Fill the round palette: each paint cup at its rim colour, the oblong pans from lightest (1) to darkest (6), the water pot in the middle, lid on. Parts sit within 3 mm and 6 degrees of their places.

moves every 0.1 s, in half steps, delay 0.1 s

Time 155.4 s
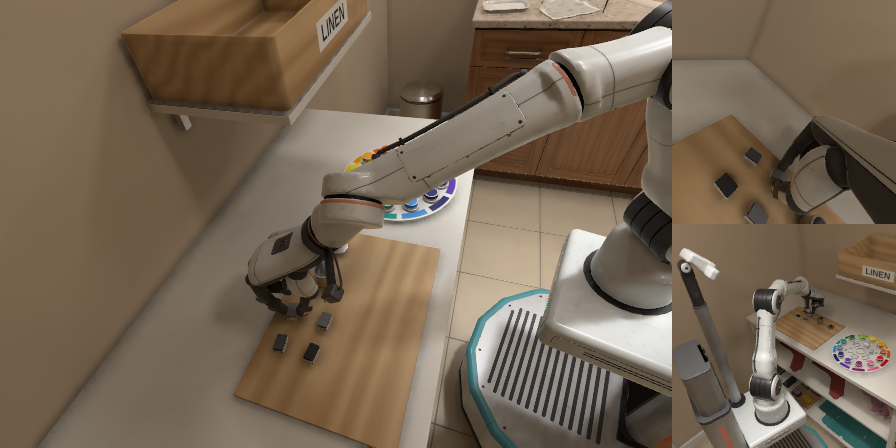C546 R462649340500600499401500515004t521548676i523583677m509562598r486557586l470557578e594553355

R514462518500496500500
R524468535499490498500m500500496r499501496l500501497
R537470551498486496500
R546476569497482495500m500501496r500502498l500501498
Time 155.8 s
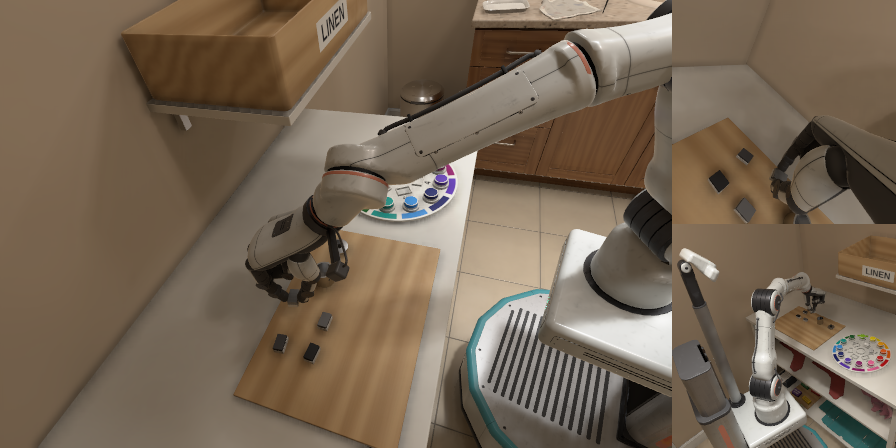C546 R466641345500600499401500510004t521548676i523583677m509563593r486558582l469559574e600550359

R555480582497480495500
R561484590496480493500m500501498r500502499
R563488594496480493500
R562494592498480492500r499502499
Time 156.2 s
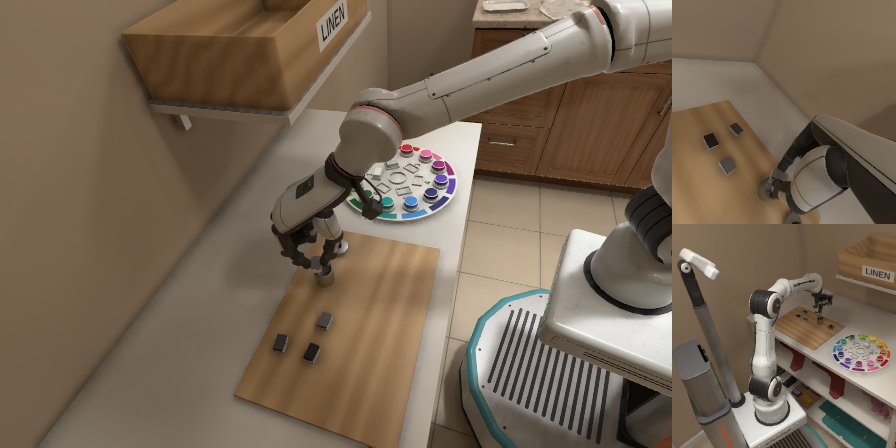C546 R478638362504600497400504496004t521548676i523583677m509564590r486560580l469559573e609547364

R563496594499480494500
R563496594499480494500
R563496594496480493500
R563498594498480492500
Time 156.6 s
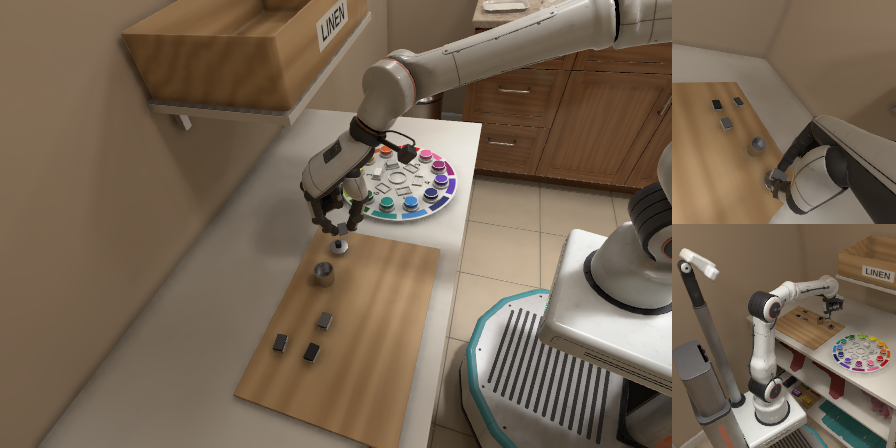C546 R491637382508600497402507481004t521548676i523583677m509564589r486561580l469559573e614545368

R562500592498480492500
R562500592498480492500
R561504594498480492500
R563504594498480492500
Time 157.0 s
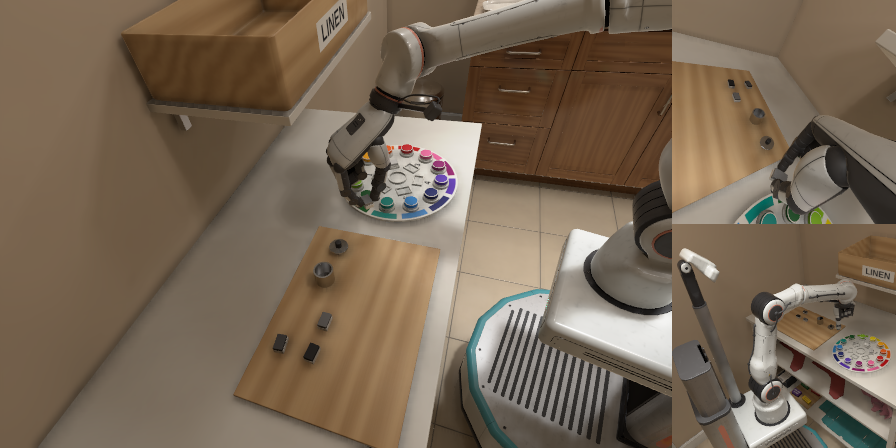C546 R504637402511599497406510466004t521548676i523583677m509564589r486561580l469559573e614546373

R563506594497480490500
R562506592497480490500
R563508594500480491500
R560508586500480491500
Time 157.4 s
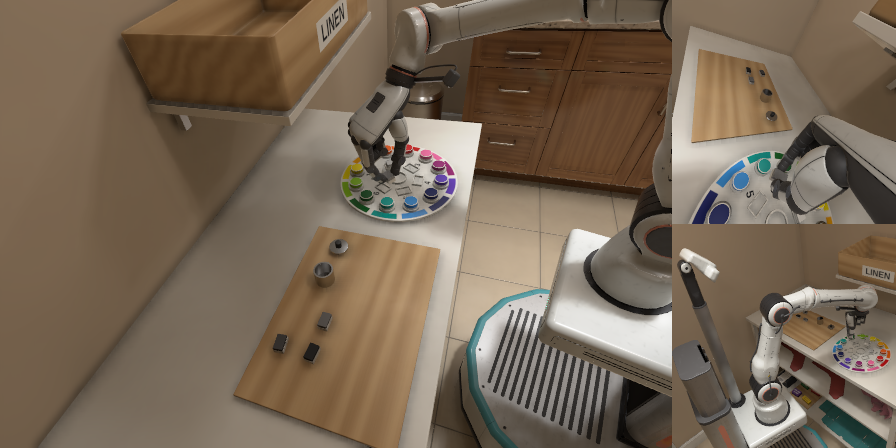C546 R517638421516599497413512452004t521548676i523583677m509564589r486561580l469559573e611548381

R553510578498480492500
R544512565498482492500
R535516552498486492500
R523522533499492494500
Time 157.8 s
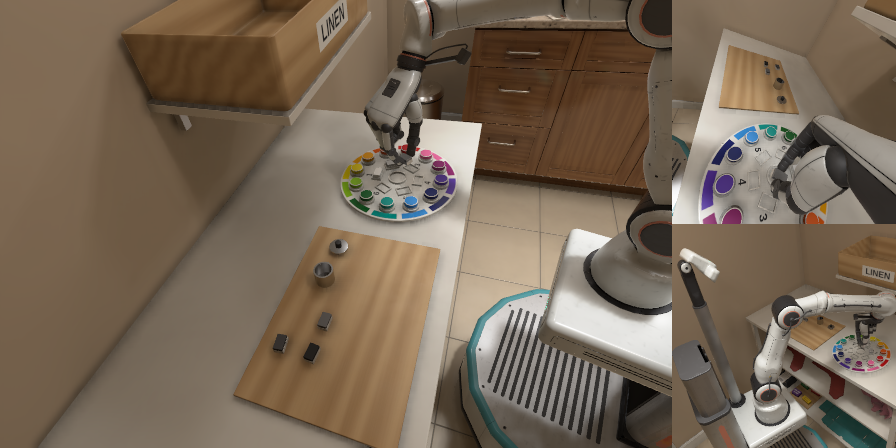C546 R528640437519598498421514440004t521548676i523583677m509564589r486561580l469559573e608552390

R515528521500494496500
R510522511
hold
R502500499502500499500
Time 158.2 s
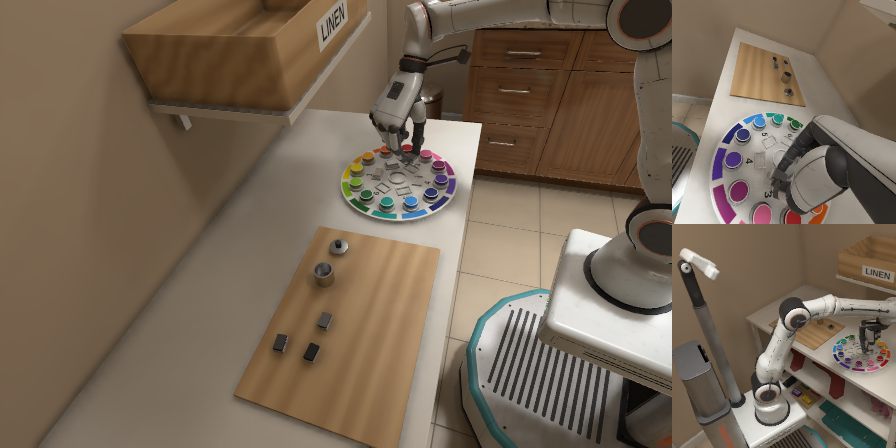C546 R530645441521598498424516437004t521548676i523583677m509564589r486561580l469559573e606553393

hold
hold
hold
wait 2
R504508500
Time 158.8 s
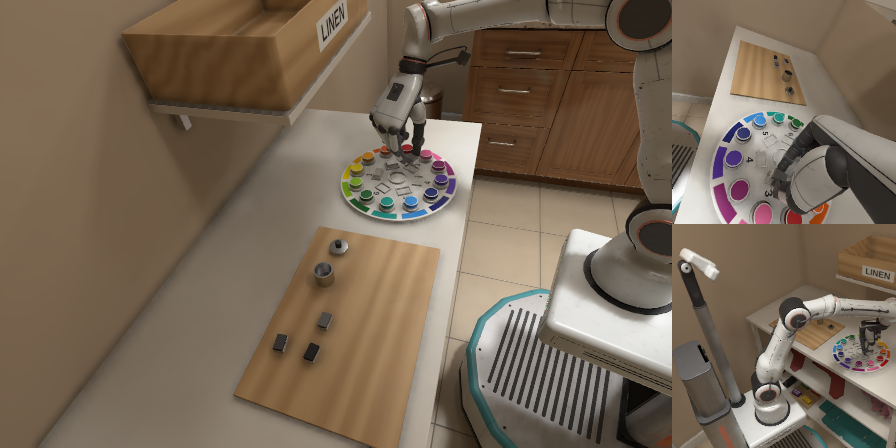C546 R530645441522598499424516438004t521548676i523583677m509564589r486561580l469559573e606553392

R504518500
R504520500
R502514499
R497508499
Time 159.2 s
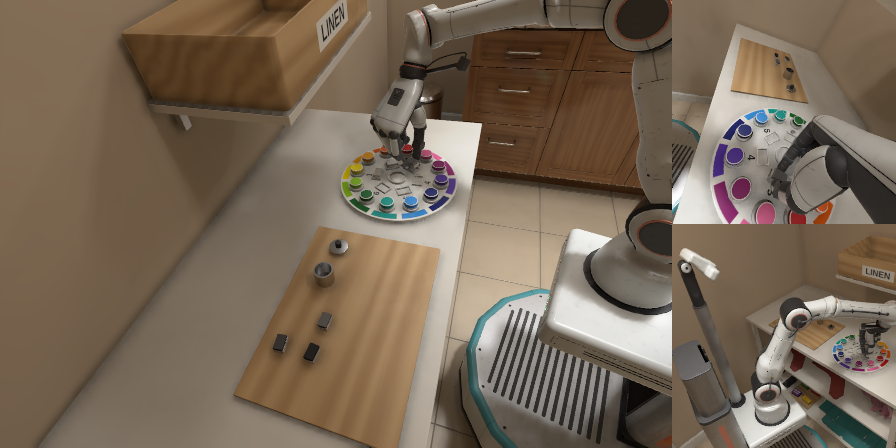C546 R531649441522598499424516438004t521548676i523583677m509564589r486561580l469559573e606554393

R496504500
R500502500500502509500
R509504500499502521500
R515504499501500529500
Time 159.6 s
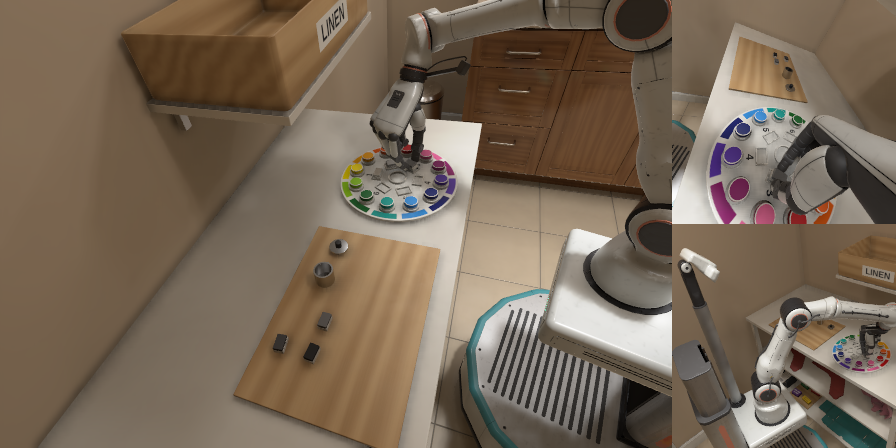C546 R530650441515599499422511438005t522547676i523583677m509564589r486561580l469559573e608553392

R515504499502500530500
R511500499501500520500
hold
hold
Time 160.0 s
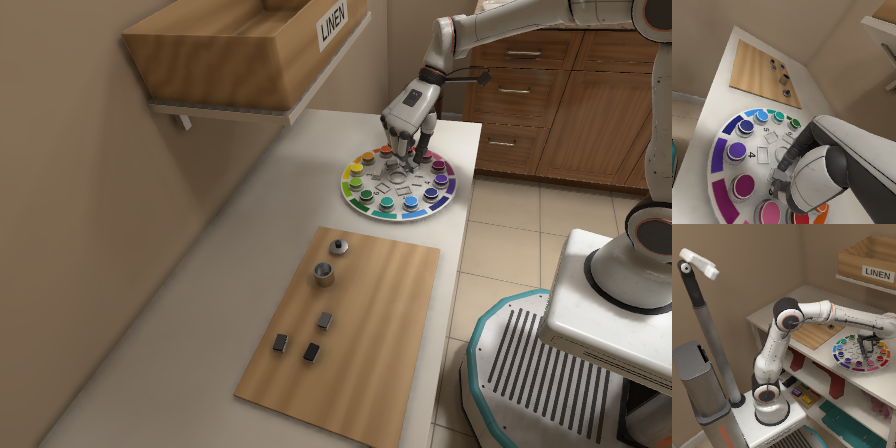C546 R532651441500600499421500438005t521548676i523583677m509564589r486561580l469559573e613550390

R500492500
R500484500499500498500t502508498
R499482498498500487500
R496486497499500476500
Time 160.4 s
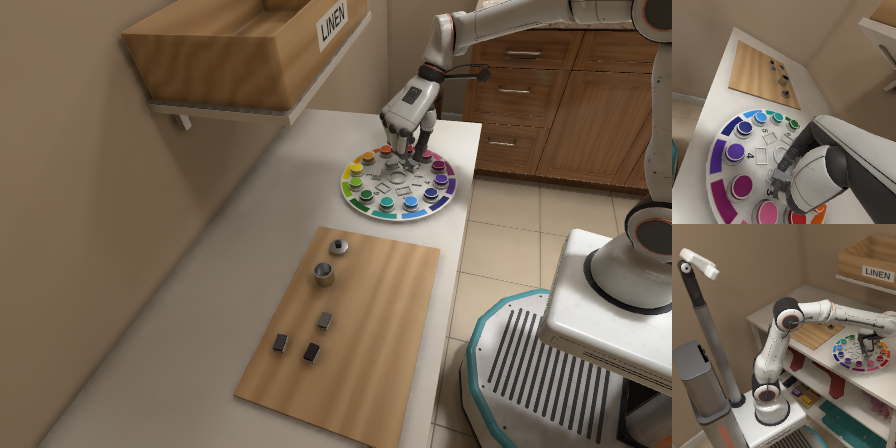C546 R532648441504600499422502438005t522547676i523583677m509564589r486561580l469559573e612550390

R493488499501500470500
R493490499500500473500
R496494497501500484500
hold
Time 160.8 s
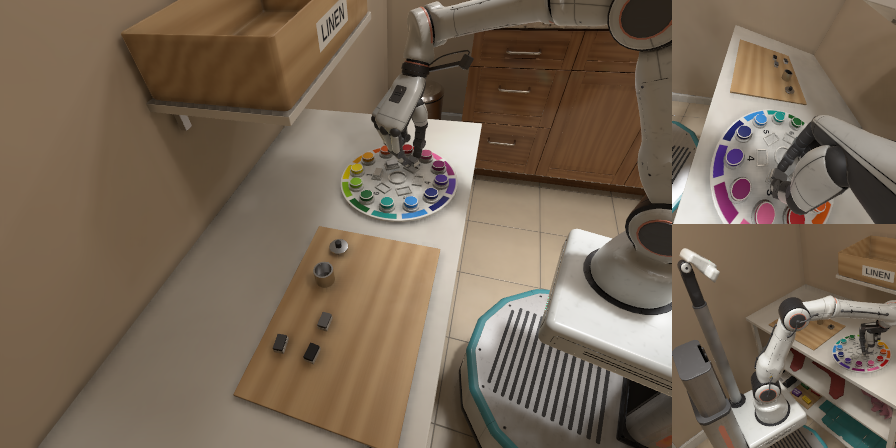C546 R531647441522598499423517438005t522547676i523583677m509564589r486561580l469559573e606553393

R502496499
hold
hold
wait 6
R504504498
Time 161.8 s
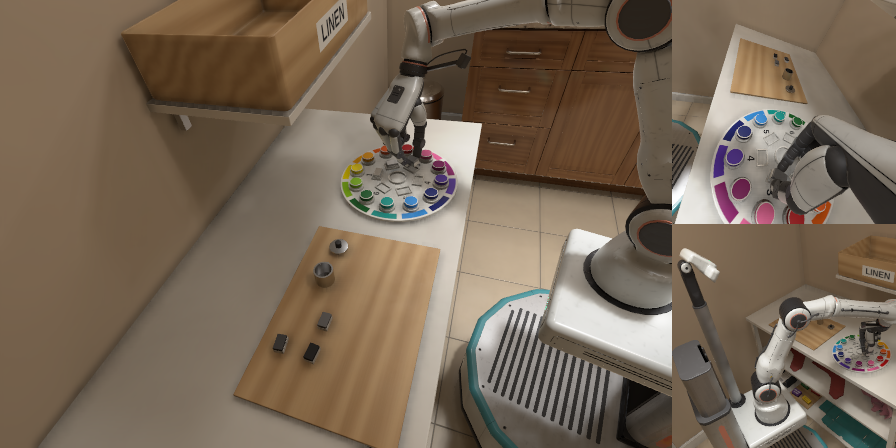C546 R531646441522598499423517438005t522547676i523583677m509564589r486561580l469559573e606553393

R504510498
R504514498498500501500
R501514497
R495508498
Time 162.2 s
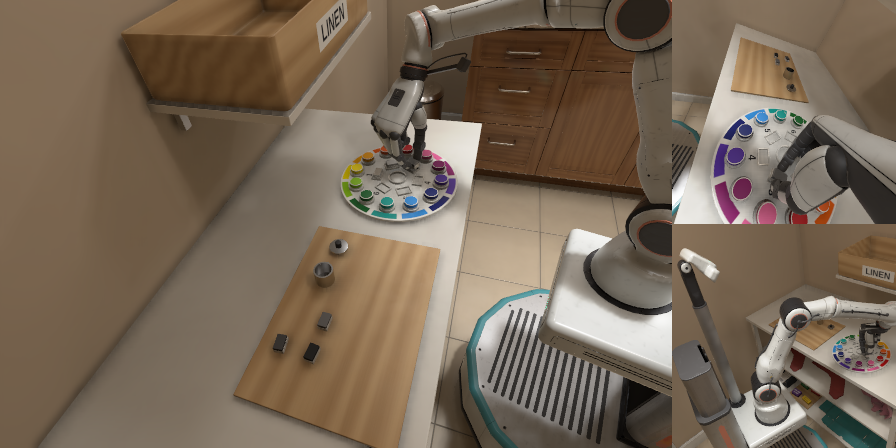C546 R531649441522598498423516438005t522547676i523583677m509564589r486561580l469559573e606554393

R491502500501500502500
R498502501501500511500
R506504499501500520500
R513504498501500529500
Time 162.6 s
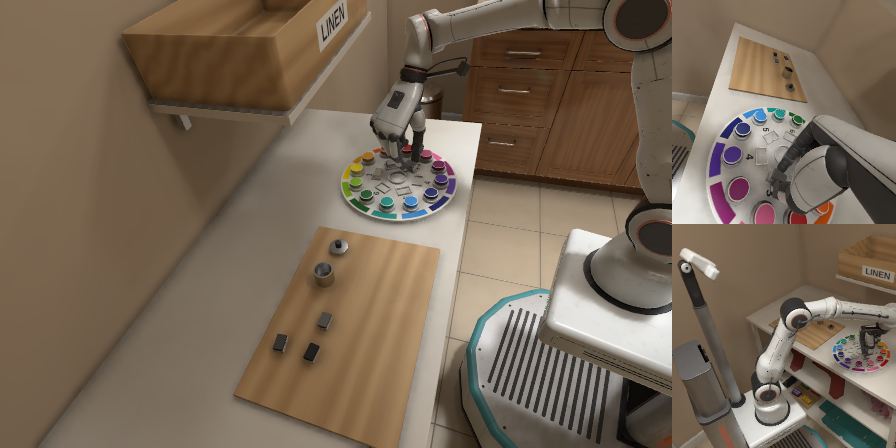C546 R530650441515599499422511438005t522547676i523583677m509564589r486561580l469559573e608553393

R515504499499500530500
R511502499498500519500
hold
R502498499501500502500
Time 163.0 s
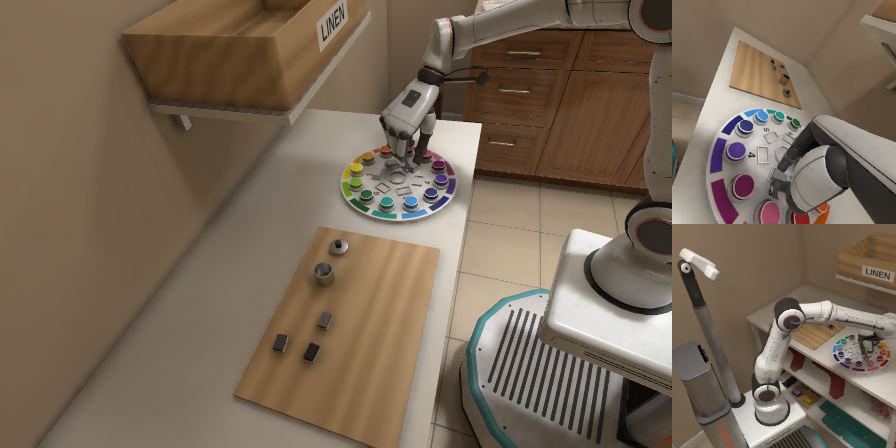C546 R531651441501600498422500438005t522547676i523583677m509564589r486561580l469559573e612551390

hold
hold
R502500499499502498500t500506499i500495499
Rt500502500i500498500
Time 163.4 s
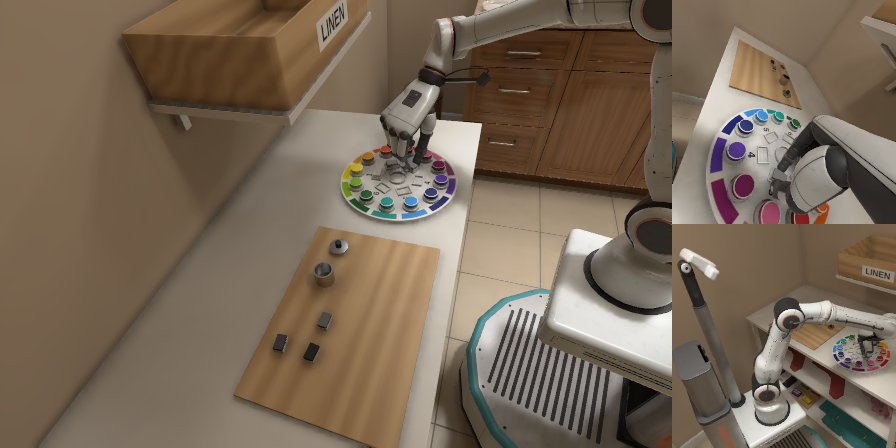C546 R531651441501600499421500438005t522547676i523583677m509564589r486561580l469559573e612550390

Rt500499500i500501500
R502498499t500499500
R502492499t500498500i500502500
R502482499t501498500i500502500
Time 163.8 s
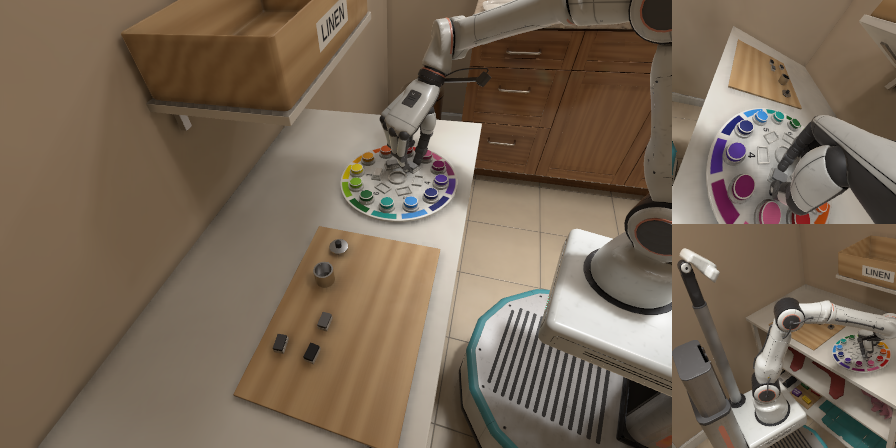C546 R531651441501600498421500439008t521545676i523585678m509564589r486561580l469559573e612550390

R502470499t500494500i499507500m500499502r500499502l500499502
R501462497t500489500i499513500m500501505r500500505l500500504
R495464487500504500500t500488500i499514500m500498509r500499506l501497507
R488470472500510500500t500492500m500499505r500499504l501499504
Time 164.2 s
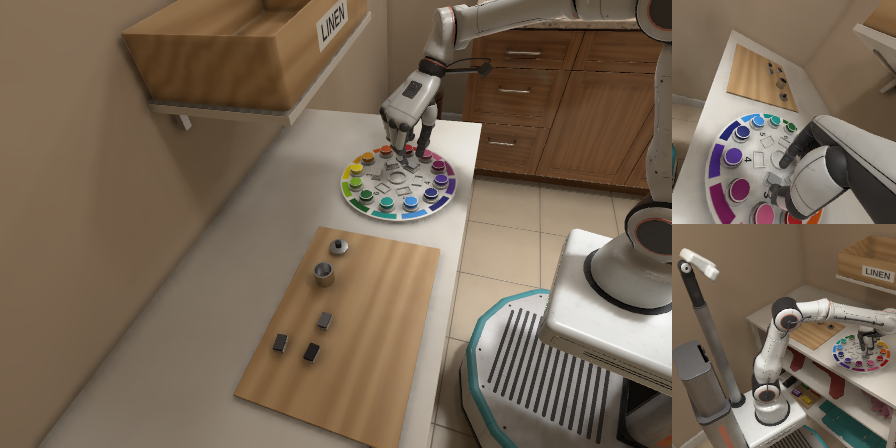C546 R531644440501600498420500439024t522535676i522597678m509563595r486560585l469558577e614549388

R479474455500516500500m500497507r500499503l501497505
R471478438501518502500i500502500m500498506r500497505l501498504
R462482421501522502500m499500507r500497505l501498504
R455484406501524502500m500501503r500498504l501500503
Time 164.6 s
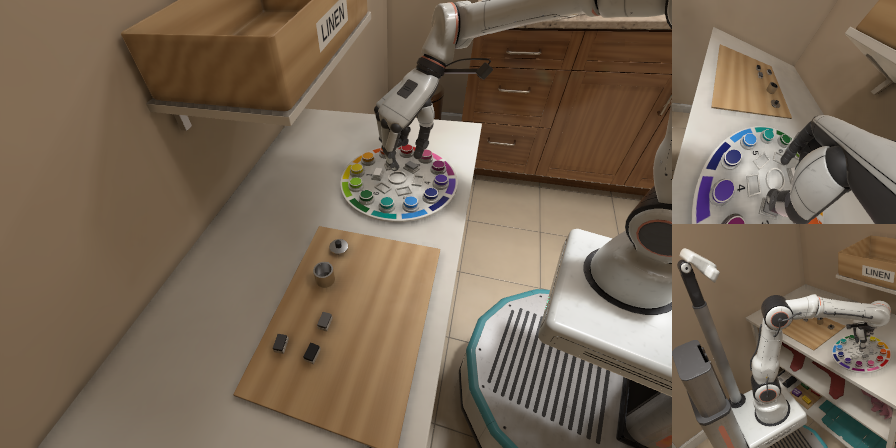C546 R524639428501600499413500451029t521531676i522602678m509561603r486557591l470555583e619546378

R453486403501524502500m500501502r500500503
R453490403499524503500
R453492403499526503500
R453494403499526503500
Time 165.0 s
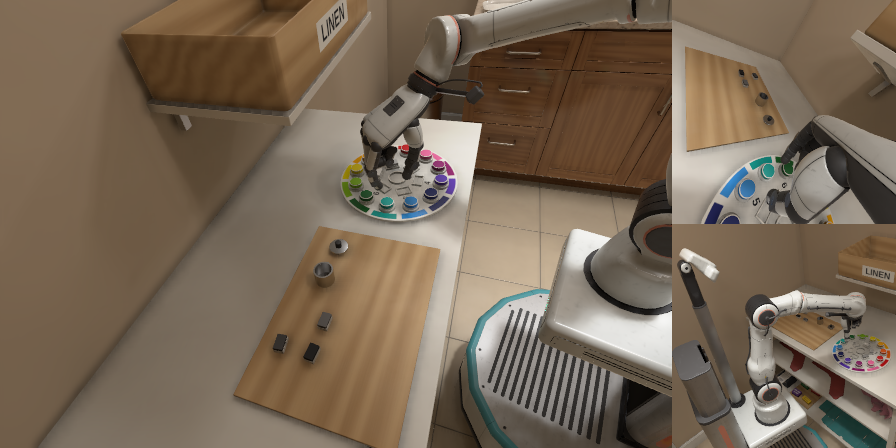C546 R514638407501600498405501468029t522531676i522603678m509561605r486557593l470555584e625544368

R455494402501524502500
R454496400501524502500
R453496403500524504500
R454498405500524504500
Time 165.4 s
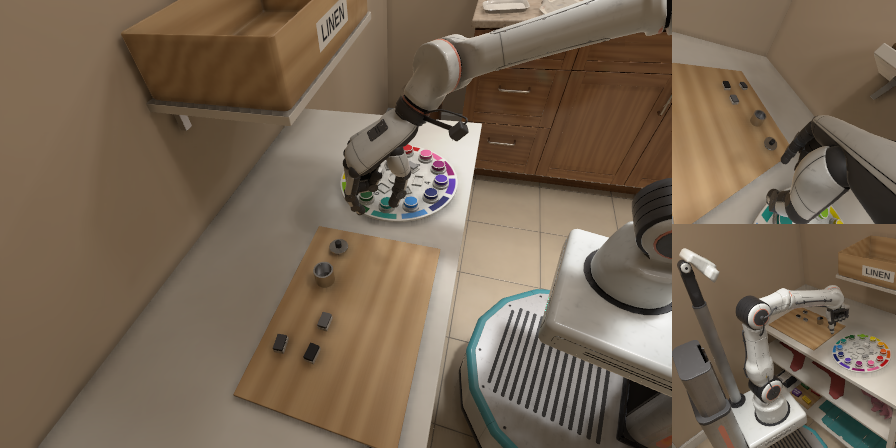C546 R503637386501600499401501487029t522531676i522603678m509561605r486557593l470555584e628543364

R456500408499524503500
R455500411499522503500
R456502413499522503500
R457502412499522503500
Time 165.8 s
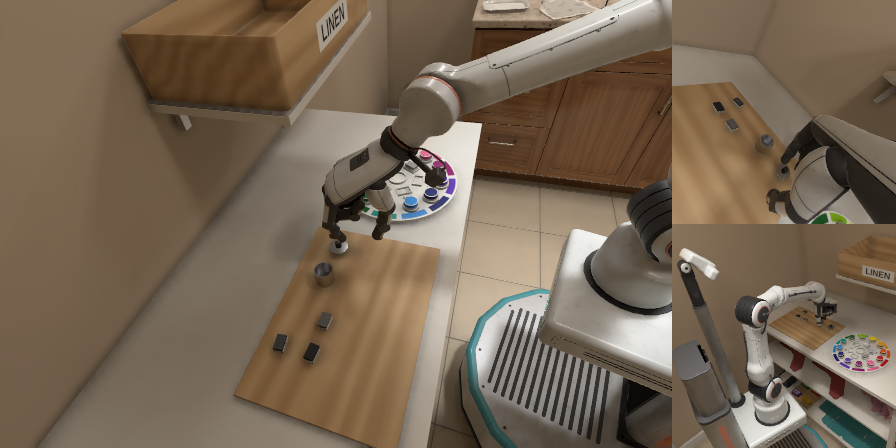C546 R494638367501600499400501504029t522531676i522603678m509561605r486557593l470555584e625543362

R456504410499524503500
R455504406499524503500
R457506412499524503500
R462506421499524503500
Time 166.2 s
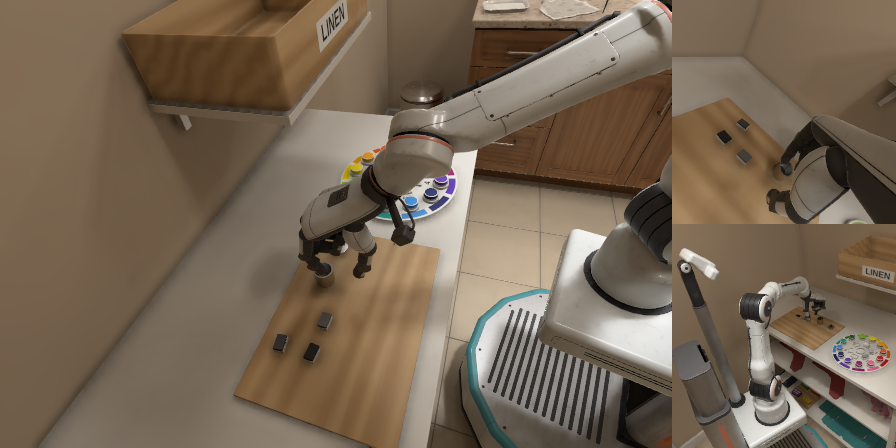C546 R484639347500600499402500522029t522531676i522603678m509561605r486557593l470555584e615545359

R470510437501522502500
R476516452501516502500
R483524466498510501500
R492530479498506501500
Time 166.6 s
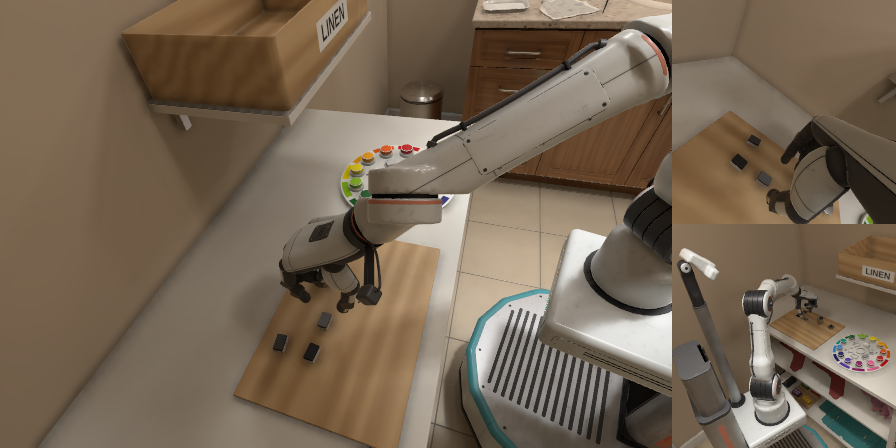C546 R478643335500600500406500534029t522531676i522603678m509561605r486557593l470555584e607548354

R498524492
R501510497
hold
hold
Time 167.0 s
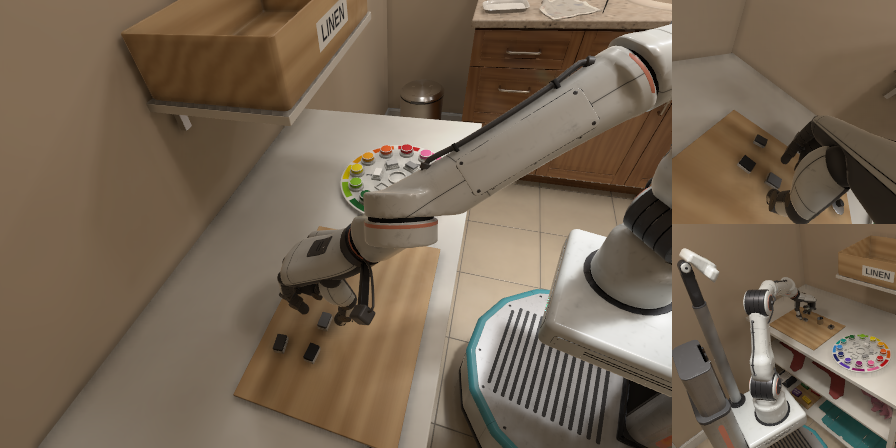C546 R477646334500600499406500535029t522531676i522603678m509561605r486557593l470555584e605548354

hold
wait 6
R504514503500502500500t500505500i500496500
R502528504500504500500t500510500i500490500
R501530502t500511500i500489500
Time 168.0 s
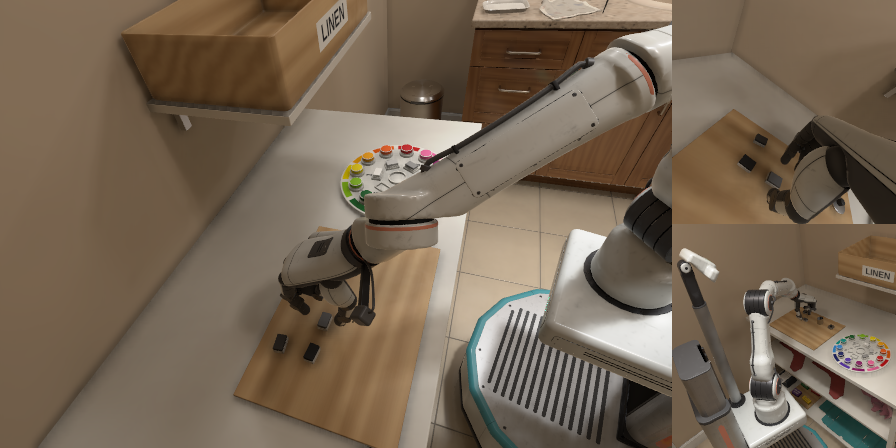C546 R477649335500600499407500536022t522536676i522598678m509561605r486557593l470555584e604549353

R503516501t500510500i500489500
R503506501t500509500i501489500
Rt500502500i500496500
Rt500502499i500497499m500500499r500500499l500500499
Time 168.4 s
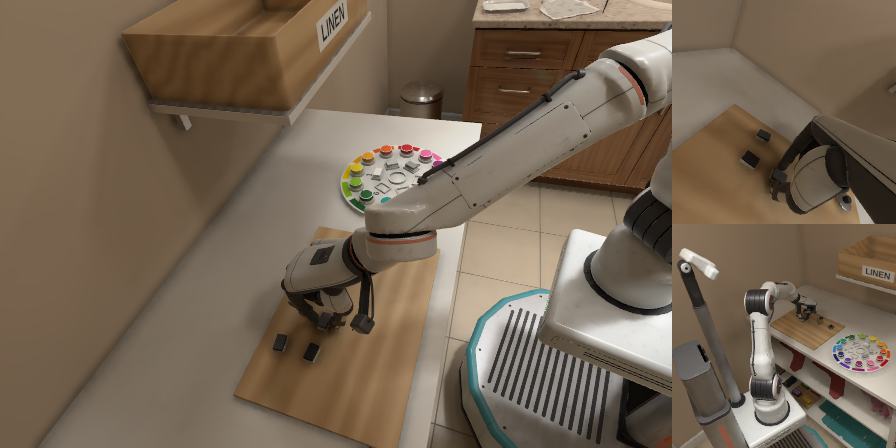C546 R477652335500600499407500537005t522547676i522586678m509561605r486557593l470555584e603549353

Rt500506498i500493498m500500496r500500496l500501497
R503496501t500509498i501491498m500500495l501501496
R503490501m500500495r500500496l501501496
R503482501t501508498m500500495r500500496l501501496
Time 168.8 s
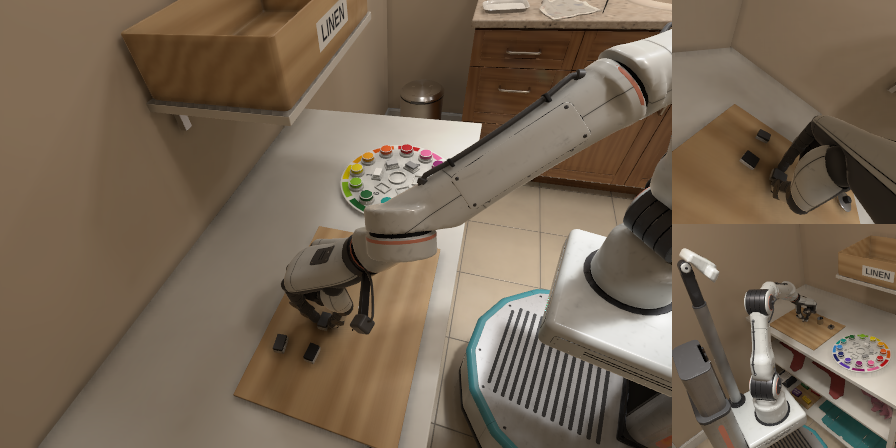C546 R478651335500600499407500537003t521548676i522584678m509562600r486557589l470556580e603549353

R501470502t501509498i501492498m500500496r500501496
R502462504m500500496r500501496l500501497
R508460512m500500496r500501496l500501497
R517466525497500499500
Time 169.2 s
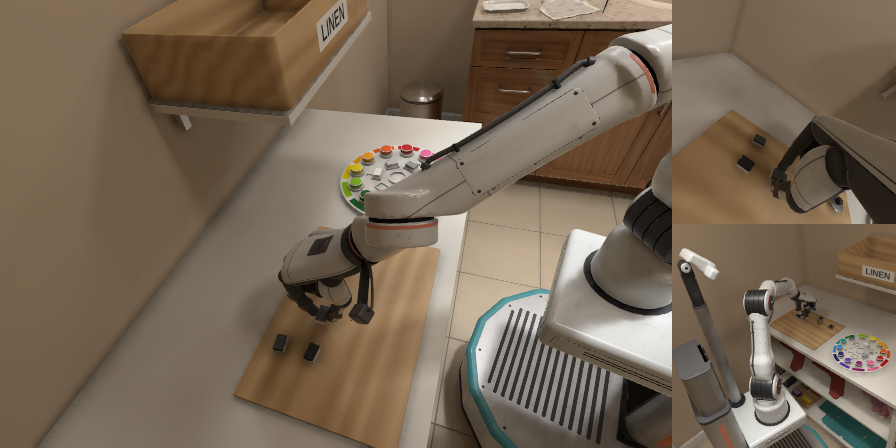C546 R478645336499600499407500537003t521548676i522584678m509562595r486558584l470558576e606548354

R528470546496500497500m500500496r499501497l500501497
R537474564496500497500
R546476578495500498500m500501497r500502498l500501498
R554480589494500496500
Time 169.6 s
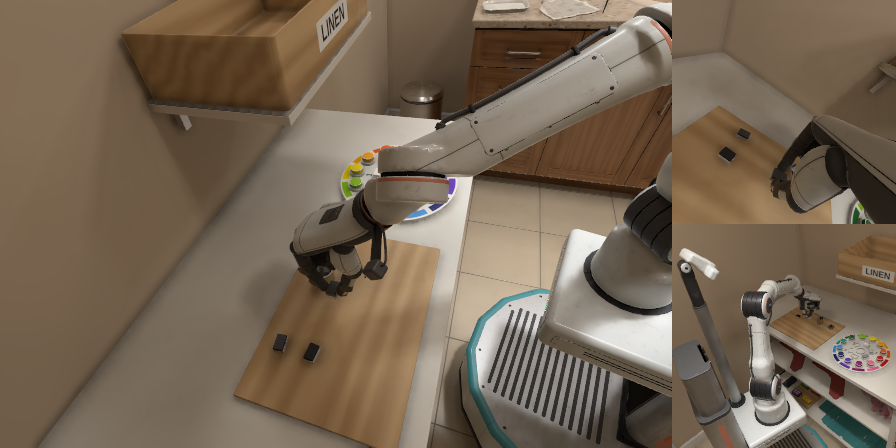C546 R485639348501600496407502536003t521548676i522584678m510563591r486559581l469559573e616545359

R558486596495500496500m500501498r500502498
R556492597496500496500
R554494594495500496500
R556496597496500496500
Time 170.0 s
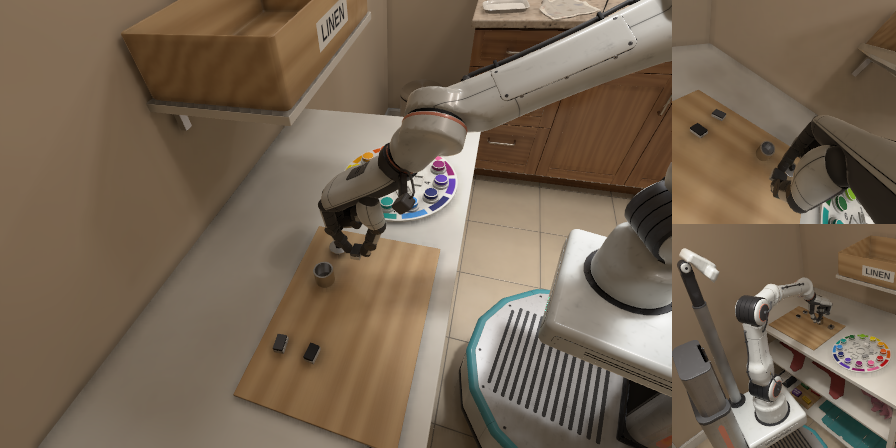C546 R497637368503600492407506536004t521548676i522584678m510564589r486561579l469559572e628543362

R555496595496500496500
R558498596
R558500596497500495500
R556502597496500496500
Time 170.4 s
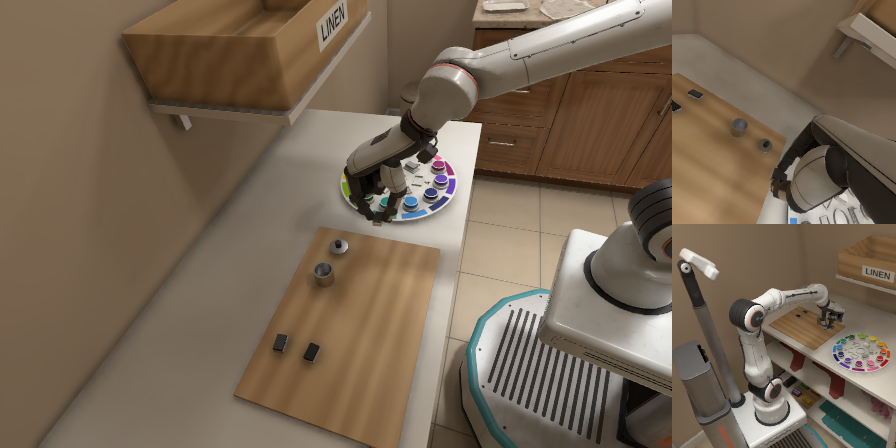C546 R510637389505599488407509536004t521548676i522584678m510564589r486561579l469559572e635543362

R555504595496500496500
R555504595497500495500
R555506595497500495500
R555508595497500495500
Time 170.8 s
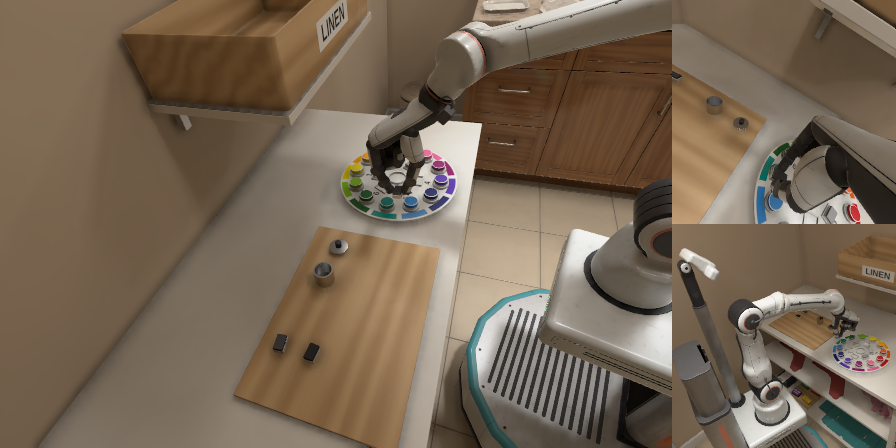C546 R521638409507598484407512535004t521548676i522584678m510564589r486561579l469559572e635543361

R550508585496500496500
R545510576
R534514559498500496500
R526518543
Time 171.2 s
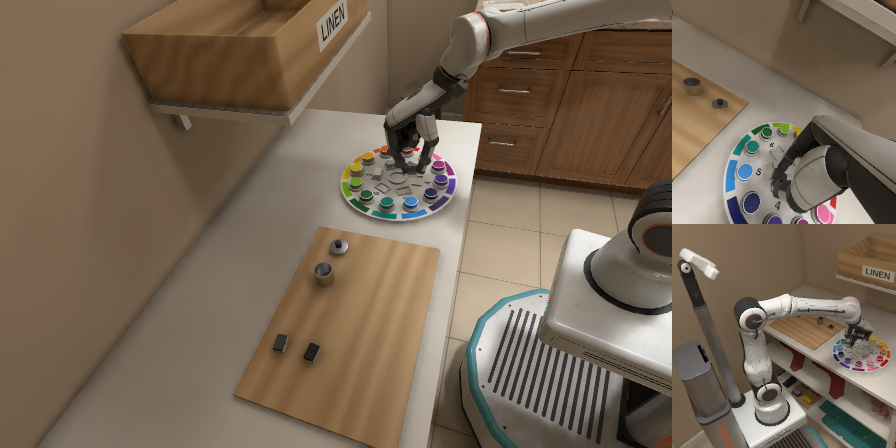C546 R531640425509598480408515535004t521548676i522584678m510564589r486561579l469559572e631543365

R516524528500500496500
R510526515
R505518506
hold
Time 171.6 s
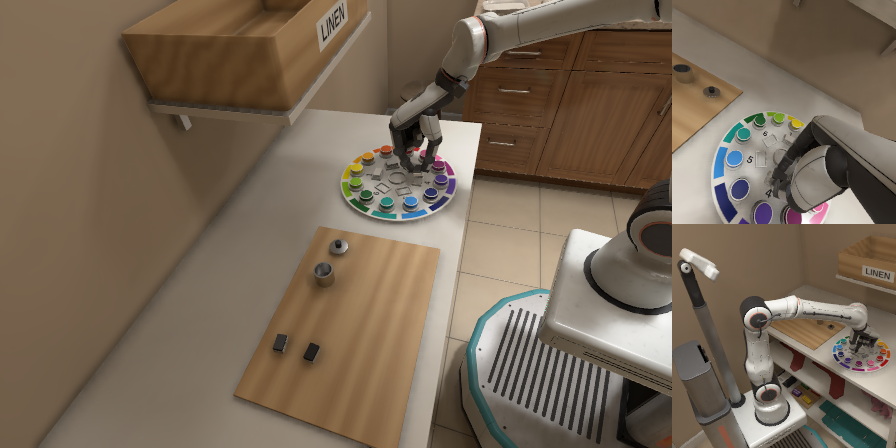C546 R533645430511597480408517535004t521548676i522584678m510564589r486561579l469559572e629543367

hold
hold
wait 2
R499500498
hold
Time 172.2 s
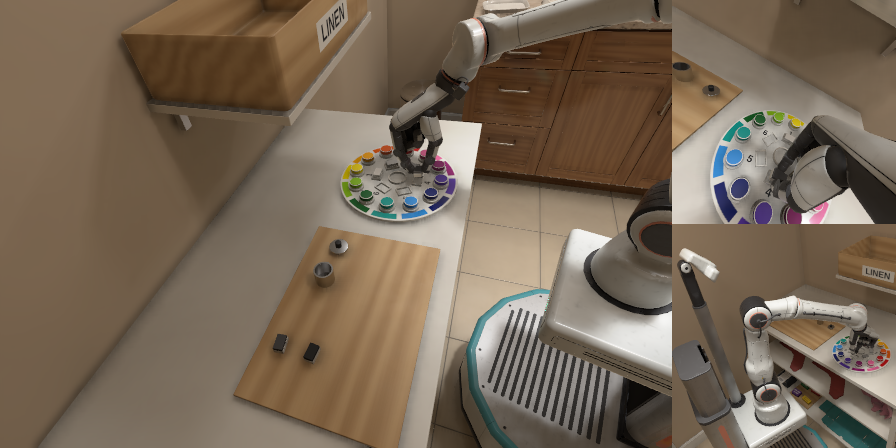C546 R533645430511597480408517535004t521548676i522584678m510564589r486561579l469559572e629543367

hold
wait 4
R502510499
R502518499
R502520499
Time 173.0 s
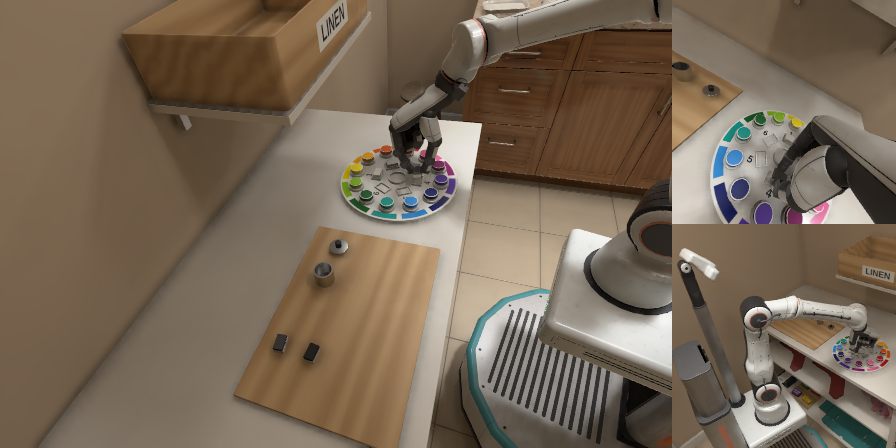C546 R533647429511597480408517535004t521548676i522584678m510564589r486561579l469559572e628543368

R503514501
R502510504
R498504505501500502500
R501502502508500507500
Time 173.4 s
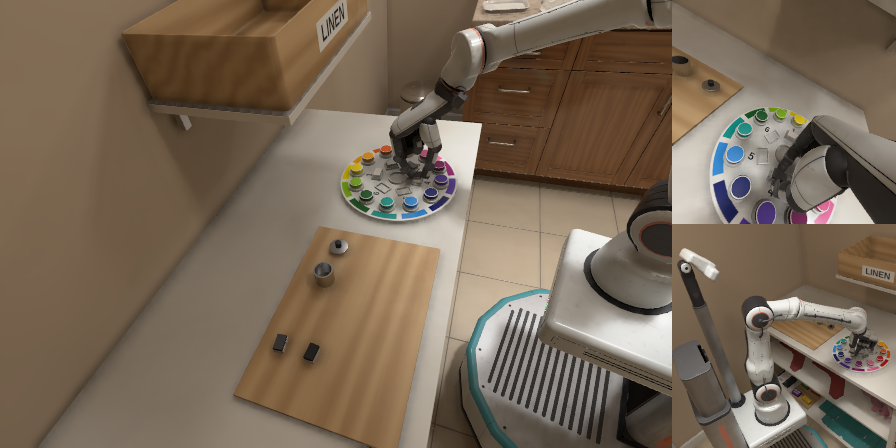C546 R533650430511597480408517535004t521548676i522584678m510564589r486561579l469559572e627543369

R506502495517500512500
R508504489525500514500
R507504487525500514500
R505502493516500510500
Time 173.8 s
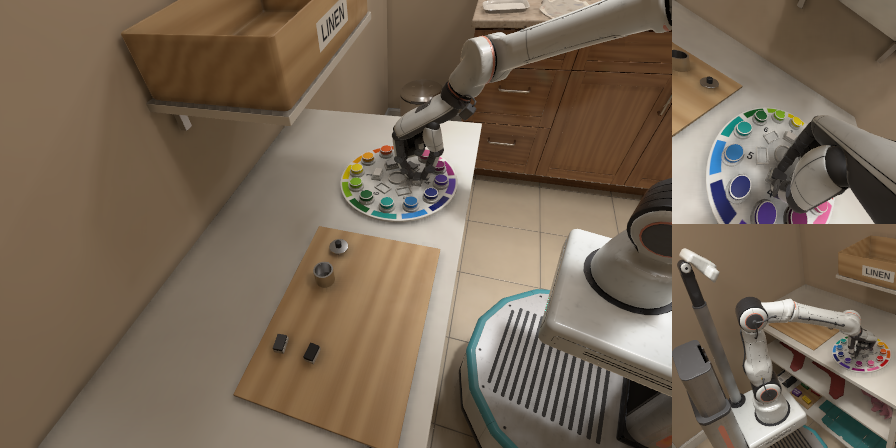C546 R534651429503600494407505536004t522548676i522583678m510564589r486561579l469559572e635543361

R503500496
hold
hold
Rt501506499i501494498
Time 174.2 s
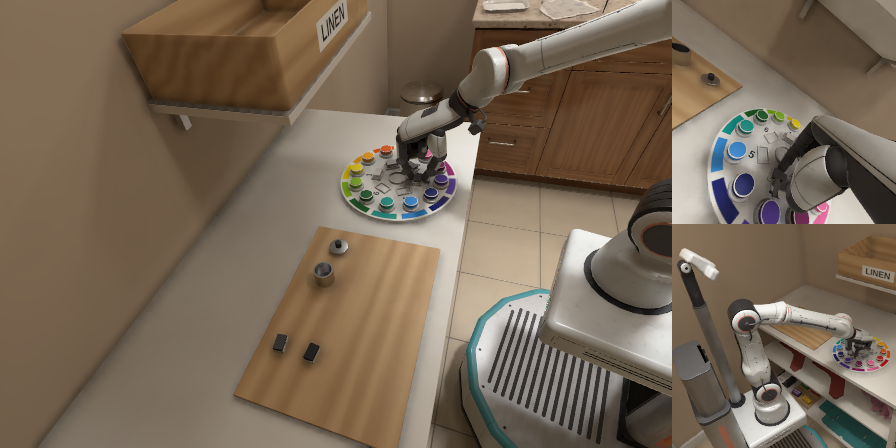C546 R534651429500600498407500536004t522548676i522584678m510564589r486561579l469559572e636543360

R501500502500502500500t500502499i500498499
Rt500499500i500501500
R502498499t500499500i500501500
R502490499t500498500i500502500
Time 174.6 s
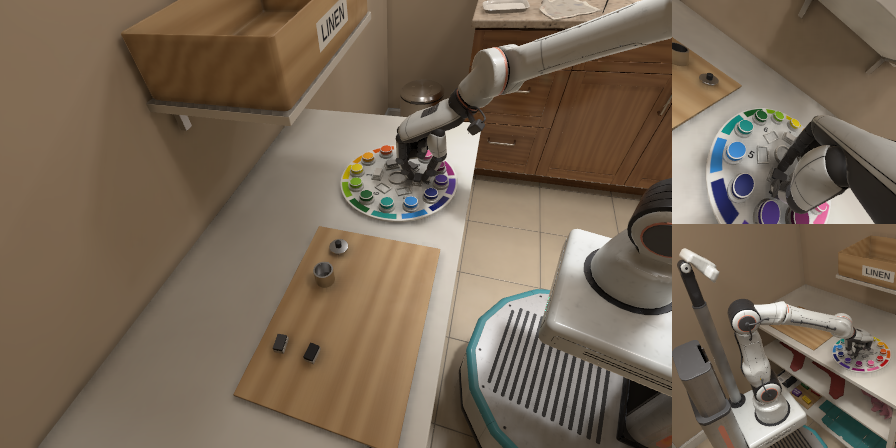C546 R534651429500600498407500537006t521547676i522585678m510564589r486561579l469559572e636543360

R502482499t500498500i499502500
R500472500t500495500i499506500m500499502r500499502l500499502
R499464498t500489500i499512500m500500503r500496504l500500504
R493464490t500487500i499514500m499499510r500498508l500499505
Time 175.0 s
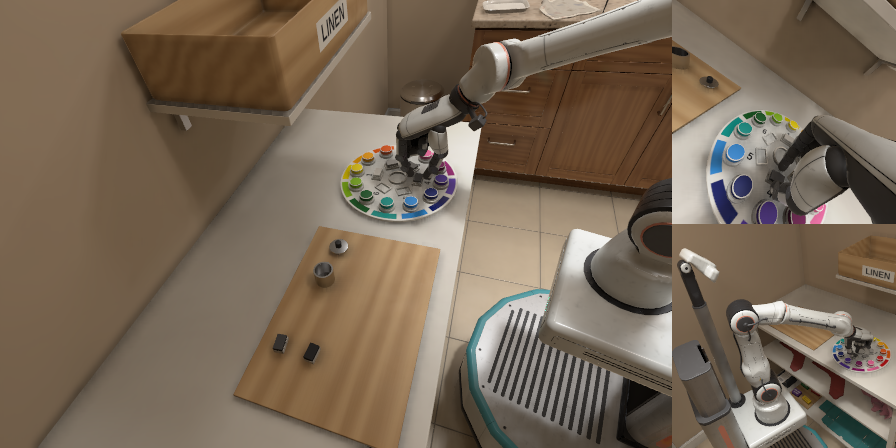C546 R534647429500600498407500537012t521543676i522589678m510563590r486560581l469559574e638543358

R485470479i500510500m499499507r500499506l502496506
R473478460500498500500m500497507r500500504l501497507
R461480446500496500500m500498506r500500503
R449482431r500500503l500500503
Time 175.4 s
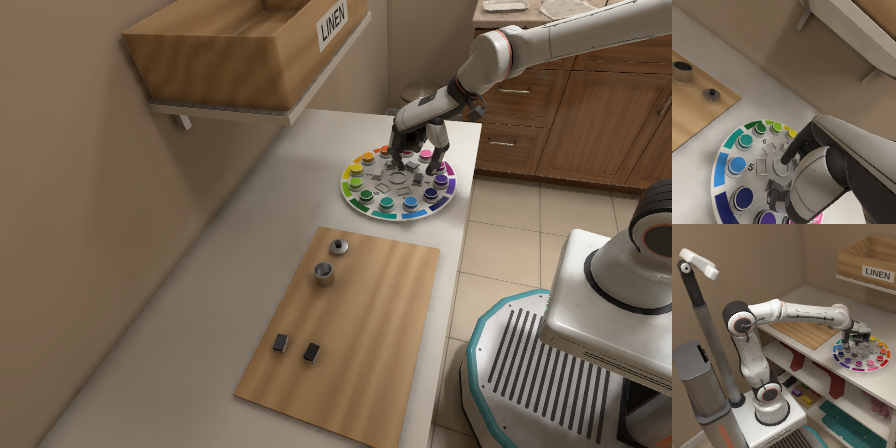C546 R529641422500600499407500536028t521531676i521602678m509560600r486557588l469555582e640543357

R441484420500496500500r500500503l501500502
R439490415m500501502r500500503
R440492416499496503500r500500503
R441494415m500502502
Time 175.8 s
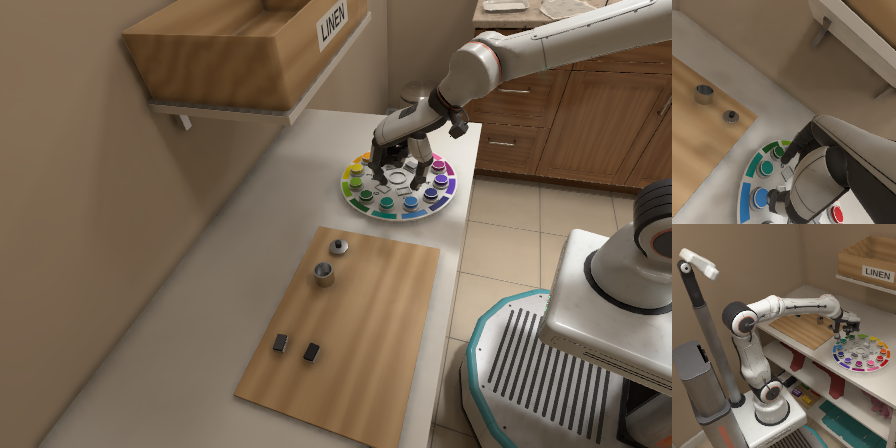C546 R516638405500600500406501534029t521531676i522602678m509560604r486557592l470555584e639543360

R440494414496496502500
R440496416498496501500
R439498415498496501500
R438498413
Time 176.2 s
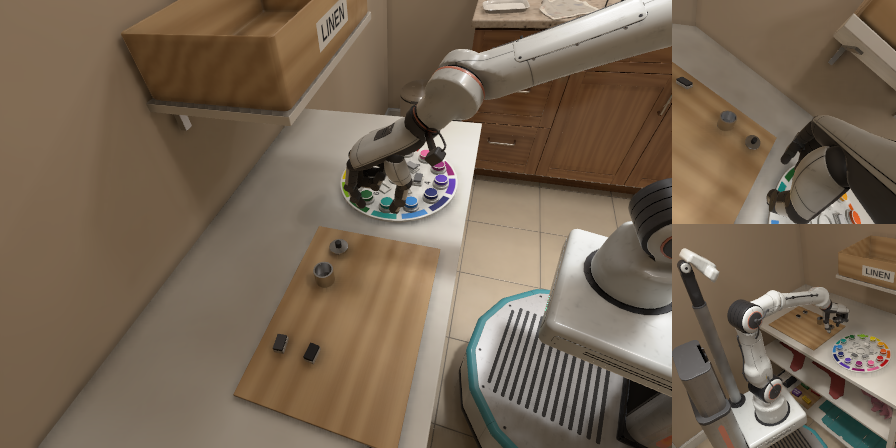C546 R503637387501600500405501531030t521531676i522602678m509562605r486557594l470555584e632543362

R439498415499496503500
R440500416499496503500
R440500416497496504500
R440500416496496502500
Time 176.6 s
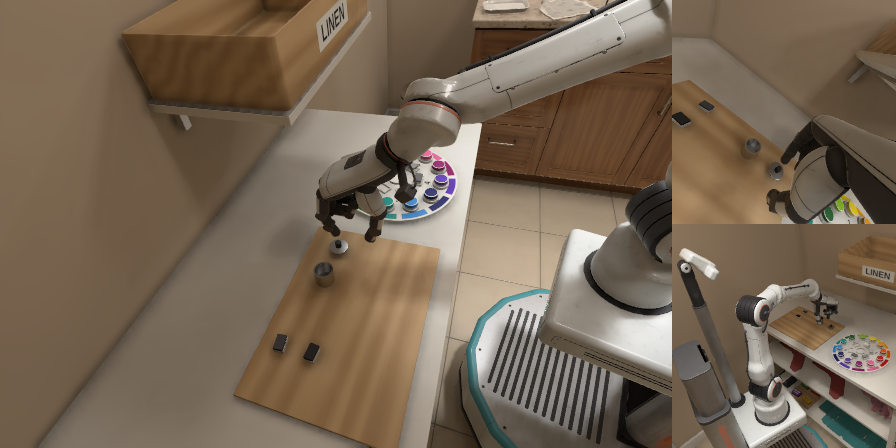C546 R489637368500600500404500529030t521531676i522602678m509562605r486557594l470555584e620544362

R442502417498496501500
R440502416499496503500
R440504416499496503500
R440504418499496503500
